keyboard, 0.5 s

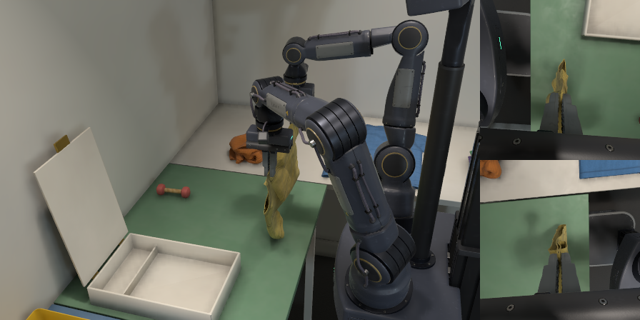R 144 713 1451, 0 100 0, 95 -1 -30, 4. L 53 712 1158, 0 100 1, -95 0 31, 4. Base. Camera 984, -2 50 86, 100 3 0

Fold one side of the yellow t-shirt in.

R> a47 f46 w14 z2 L> a47 f46 w15
